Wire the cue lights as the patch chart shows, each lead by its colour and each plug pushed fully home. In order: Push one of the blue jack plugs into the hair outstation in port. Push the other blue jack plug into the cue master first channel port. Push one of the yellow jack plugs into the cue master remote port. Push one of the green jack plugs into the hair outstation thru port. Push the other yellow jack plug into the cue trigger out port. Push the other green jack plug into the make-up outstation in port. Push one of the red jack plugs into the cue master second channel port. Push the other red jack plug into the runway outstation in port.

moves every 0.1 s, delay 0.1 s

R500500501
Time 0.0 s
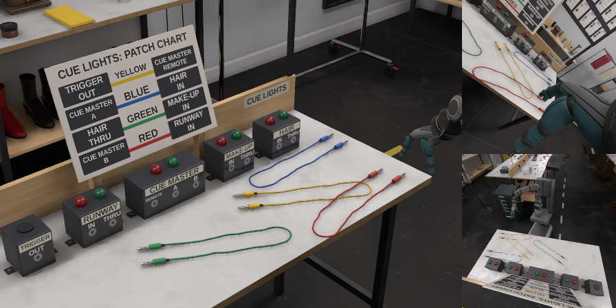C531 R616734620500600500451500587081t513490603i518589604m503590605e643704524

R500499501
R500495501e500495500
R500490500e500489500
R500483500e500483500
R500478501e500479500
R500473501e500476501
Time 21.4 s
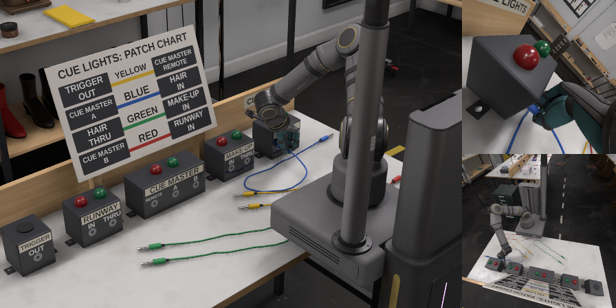C531 R543775705495600501577503563002t507534603i518549605m504547604e581675665

Rt506489502i500506500m500508501
Rt505490501i500506500
Rt501496500i500502500
hold
R501499500t499501500
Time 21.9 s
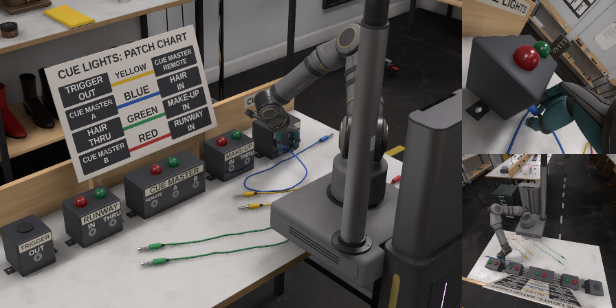C531 R543775706495600501577503563021t513522604i518556605m504556605e581675665

R504499496
R509498492
R512498489
R512498488e509493495
R509499490
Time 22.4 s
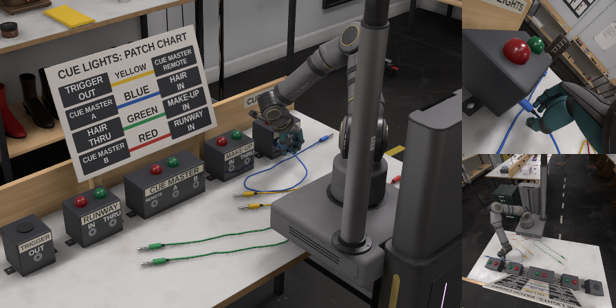C531 R546775702495600501577503564021t513523604i518556605m504556605e583673663

R506499494
R503499497
R502499498
hold
hold
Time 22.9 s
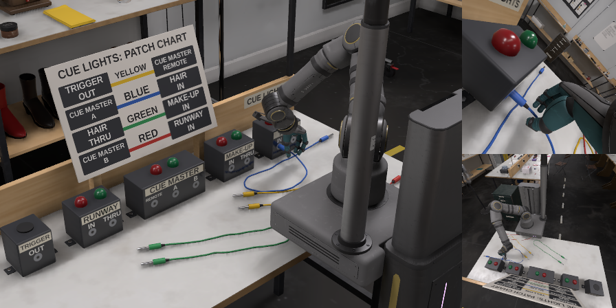C531 R548774700495600501577503563020t513523604i518556605m504556605e584672662

hold
R498501498499499500500t500503500i500497500m500497500
R497502497t500505500i500495500m500495500
R497502497t500505500i500495500
Rt500505500i500495500m500495500
Rt500504500i500495500m500495500
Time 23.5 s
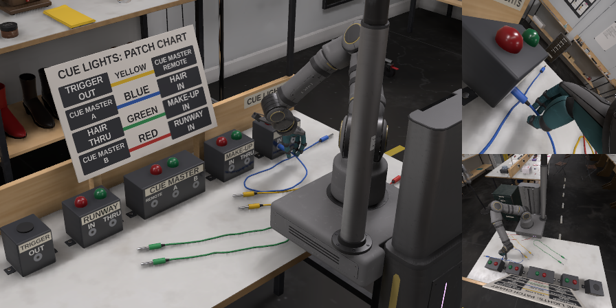C531 R547775699495600500577504564010t513528605i518550606m504551605e584672662

Rt500504500i500494500m500495500
Rt500505500i500494500m500495500
Rt500505500i500493499m500495500
R497500503t500505500i500492498m500495500
R494500506t500507500i500495499m500494500
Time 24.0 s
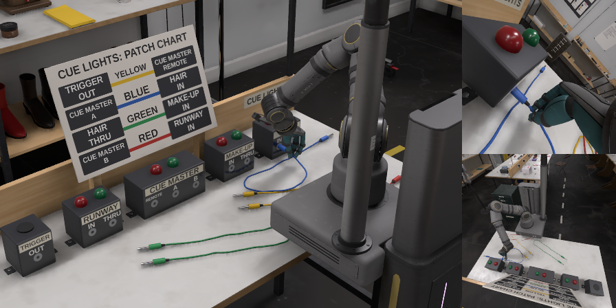C531 R547775700495600500577504564000t513532606i519545606m503545607e584672663

R492500509t500504499i499497499m500493499
R490500511t501511496i499492497m500494497
R488500512t502520493i498486494m501491495
R486500514t503526491i498484493m501490495
R485499515
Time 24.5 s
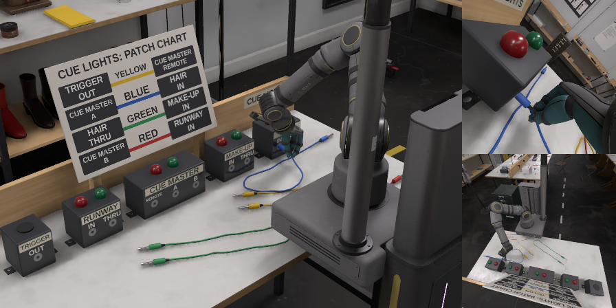C531 R546775702496600499577504563000t511533606i516542605m503543607e582674664

R484499516
R484498513
Rt507520493
hold
hold
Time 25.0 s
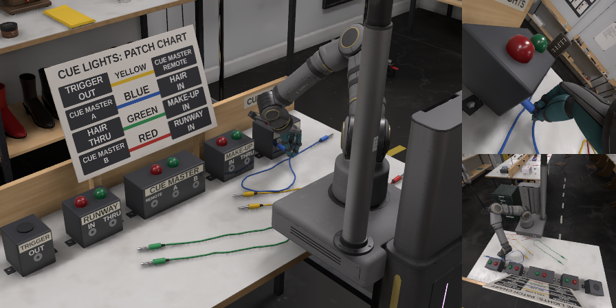C531 R545776703496600499577504563000t507536605i518541605m501546609e581676665

R494498504
R500500500
R501500500t506512496i498493497m503492495
Rt505498499i500507501m502502497
R498499501t505488500i500514502m501509497
Rt504485500i501515500m501509497
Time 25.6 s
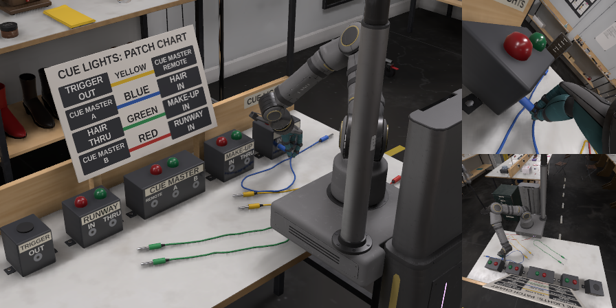C531 R545776703495600500577504564002t510534604i518546606m503551607e582674664

Rt504485499i500510499m501507497
Rt501494499
Rt500499500m501500500
R501499500m500499501
R503498497
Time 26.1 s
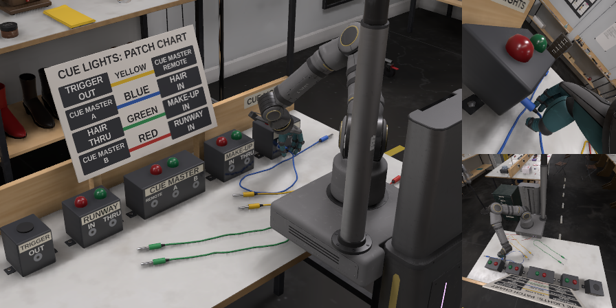C531 R545776703495600500577504564021t513522604i518556605m504557605e582674664

R506497493
R506496492e506496496
R506497493
R504497496
R503498497
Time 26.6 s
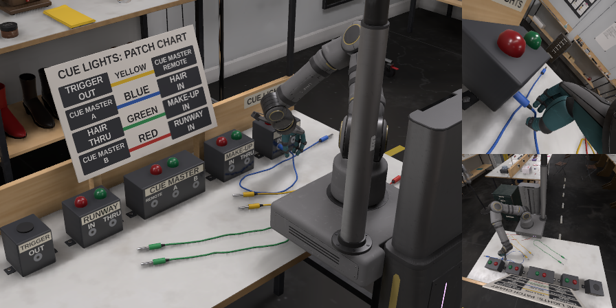C531 R547775701495600500577504564020t513523604i518556605m503556606e584672662

R502499498
hold
hold
hold
R498500498t500502500i500499501m500497500
R496501497t500505500i500497501m500494500
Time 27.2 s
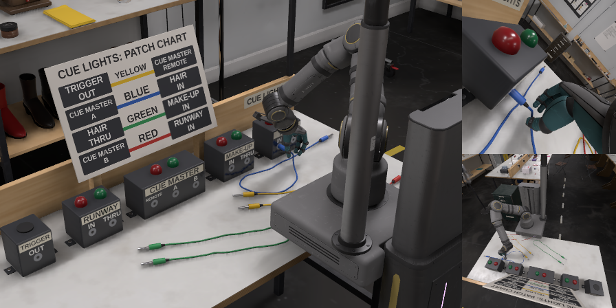C531 R548775700495600500577504564020t513523604i518556605m503556606e584672662

Ri500496500
R498500498t499504500i500494500m500494500
Rt499504500i500494500m500494500
Rt500504500i500493500m500494500
R500500500t500504500i500492499m500494499
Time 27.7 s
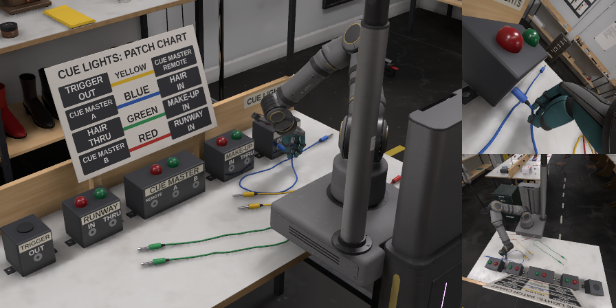C531 R547775699495600500577504564004t513531604i518550607m503545606e584672662

R500500501t500505500i500491499m500494500
R497500503t500505500i499491498m500494500
R494500506t500505500i499491498m500495500
R491500509t500505500i499496499
R490500511t500507499
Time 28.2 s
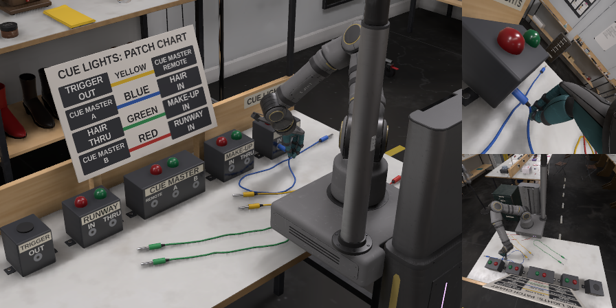C531 R546775700495600500577504564000t513534605i518546607m503539606e583673663

R489499512t500506498i499493498m500497498
R488499512t502512496i499488496m501495497
R487499512t504517493i499484494m501492496
R486499512501499500500t506518493m501491495
Ri497485494
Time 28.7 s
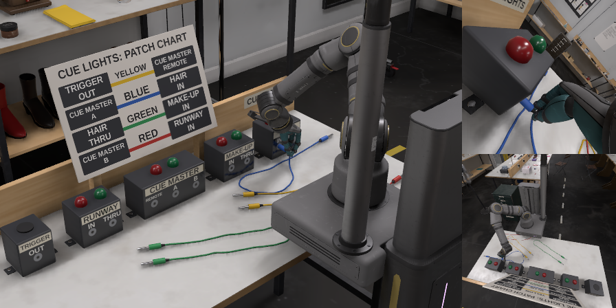C531 R545775703496600499578503563000t508537604i522542606m501541607e581675665

hold
hold
hold
hold
R493498502t508517494
R498498496t508509497i499493497m502496496
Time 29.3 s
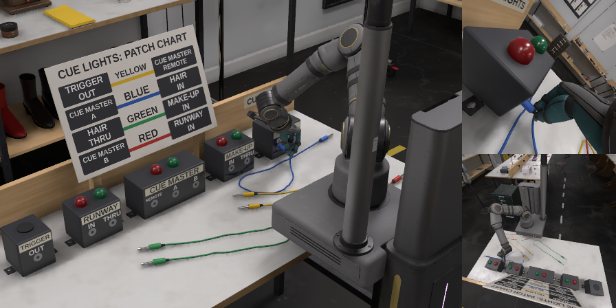C531 R544775704497600499577503563000t506538604i518543606m501542607e581675665

R498498495t507494500i500507500m502507498
Rt506483501i500512500m501514499
Rt506481501i500512499m501514500
R499498501i500512498m502512499
Rt501494500i500506499m503509498
